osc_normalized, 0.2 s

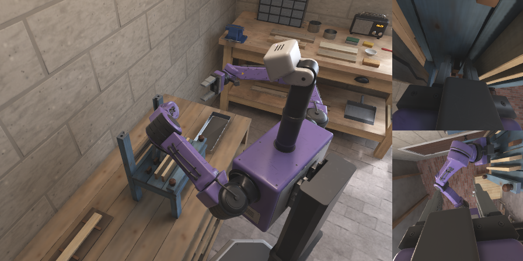R 528 -126 410, -10 100 0, 0 0 -100, 66. L 512 176 220, -19 52 -83, -94 -35 0, 28. Base. Camera -212 657 1196, 51 -51 -69, -70 -71 0

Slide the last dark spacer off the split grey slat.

[0.000, 0.000, 0.000, 0.000, 0.000, 0.000, -0.41, 0.026, -0.046, 0.090, -0.036, -0.019, 0.000, 0.41, 0.000, 0.000, 0.000]
